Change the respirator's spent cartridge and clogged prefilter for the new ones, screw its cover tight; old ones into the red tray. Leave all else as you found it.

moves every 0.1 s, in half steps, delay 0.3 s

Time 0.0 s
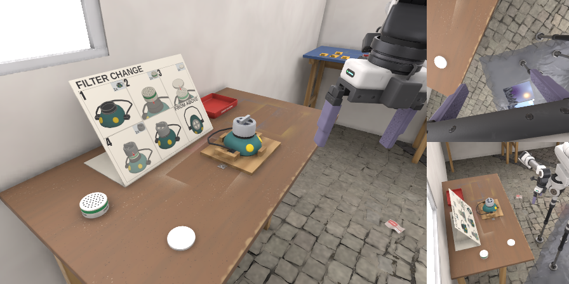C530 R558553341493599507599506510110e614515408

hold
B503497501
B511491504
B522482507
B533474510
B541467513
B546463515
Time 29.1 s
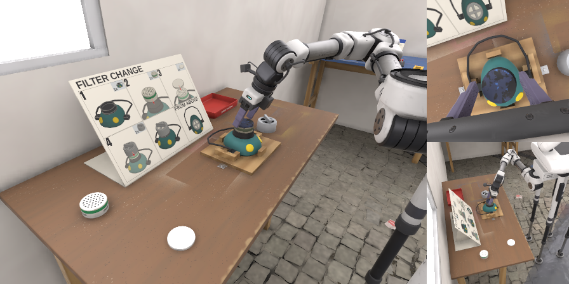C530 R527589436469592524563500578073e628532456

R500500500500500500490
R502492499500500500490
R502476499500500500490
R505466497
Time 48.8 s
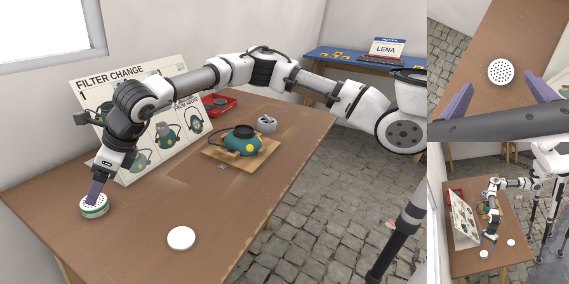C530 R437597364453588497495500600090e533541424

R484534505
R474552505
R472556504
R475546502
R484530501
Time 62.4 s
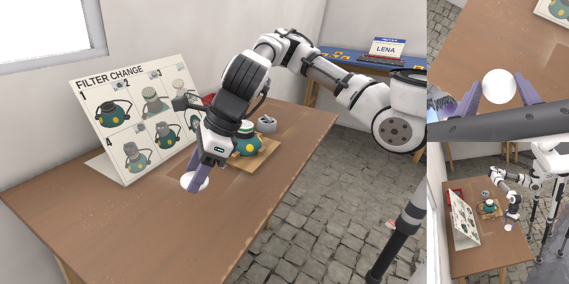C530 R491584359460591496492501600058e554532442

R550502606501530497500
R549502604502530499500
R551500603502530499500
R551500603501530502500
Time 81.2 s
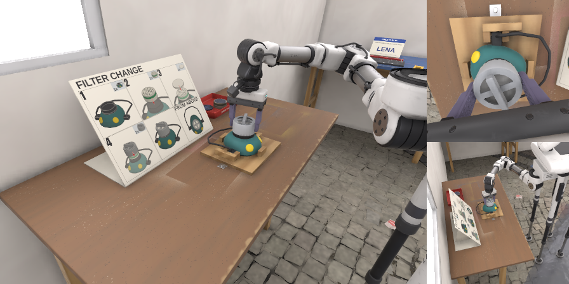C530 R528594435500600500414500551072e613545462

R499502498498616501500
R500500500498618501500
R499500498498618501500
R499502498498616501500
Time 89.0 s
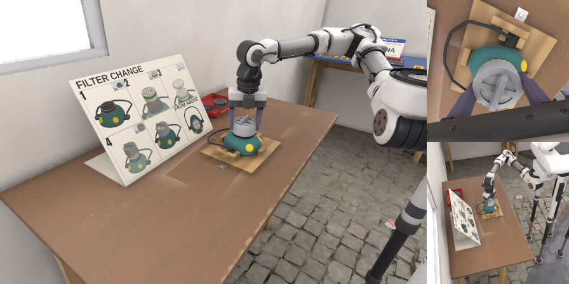C530 R528595434501600500600499496072e615529458

R500502500500528500490
R498500501500512500490
hold
hold
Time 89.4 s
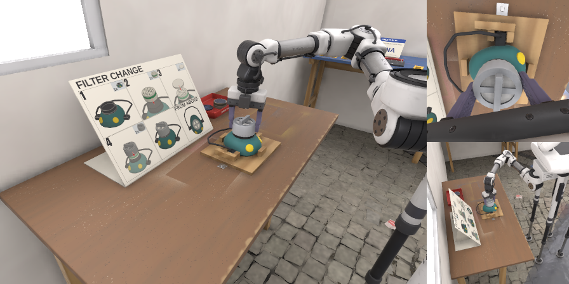C530 R528595434501600500594499466073e615530458

hold
hold
hold
R500500500501504502523
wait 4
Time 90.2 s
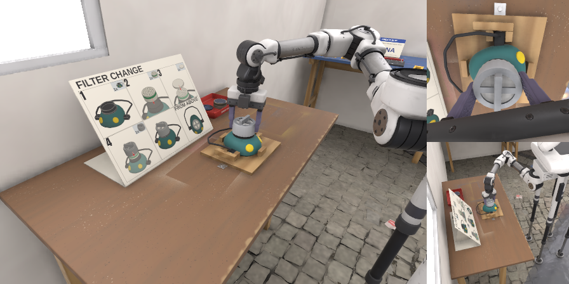C530 R528595434500600500593500464072e615531458

hold
R500490500500500500515
R500472500
R502444499
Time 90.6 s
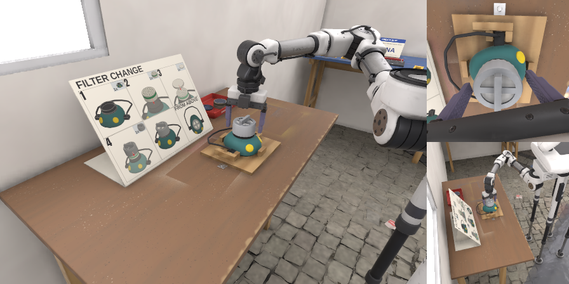C530 R528595434500600500593500463095e615531458

R503416498501500502500
R510402493507500510500e522482490
R521406484515500519500e542500494
R529422479520500527500e557500489
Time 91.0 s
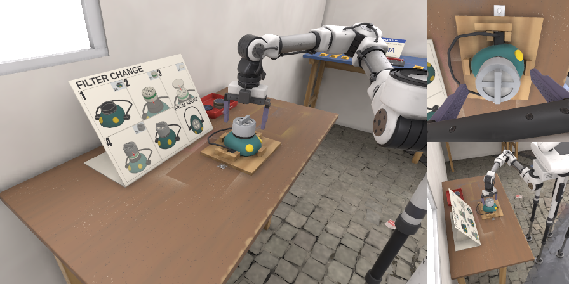C530 R528589434500600500593500463110e615528457

R531436477523500528500e564488482
R527450480521500525500e557490481
R519464485516500521500
R511478491509500513500
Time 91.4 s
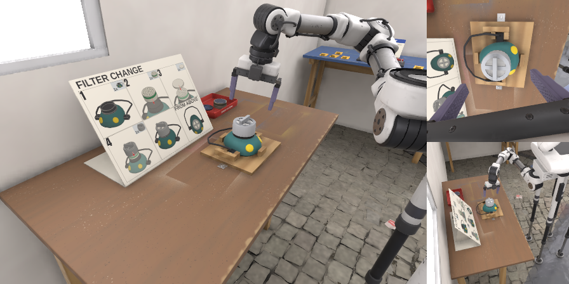C530 R532570432488599510592515464110e623525455

hold
hold
hold
hold
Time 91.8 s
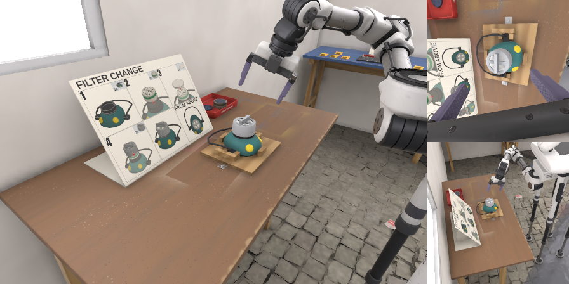C530 R536562428473594521588533466110e632524452

hold
hold
hold
hold
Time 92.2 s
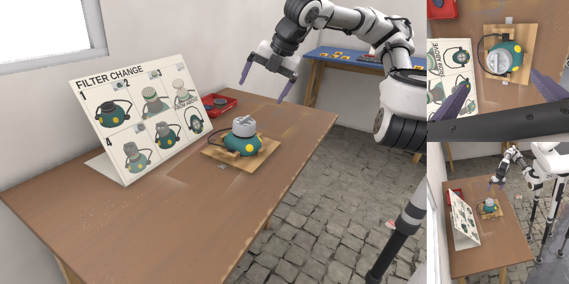C530 R536562428473594521588533467110e633524452

hold
hold
hold
hold
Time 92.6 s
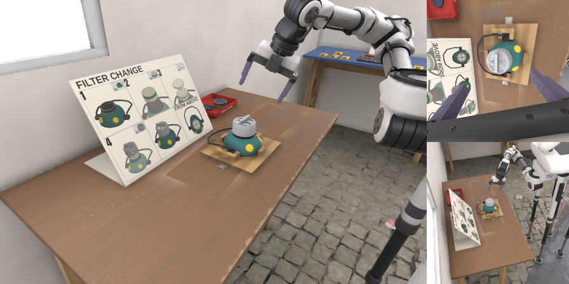C530 R536562428473594521588533467110e632524452

hold
hold
hold
hold
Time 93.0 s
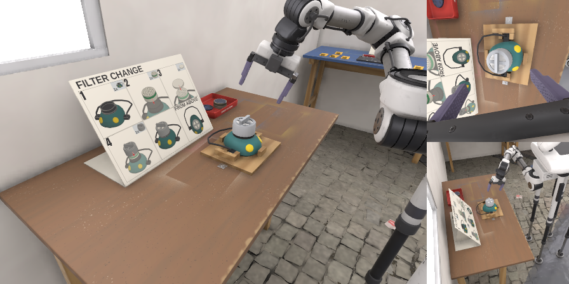C530 R536562428473594521588533467110e632524452

done
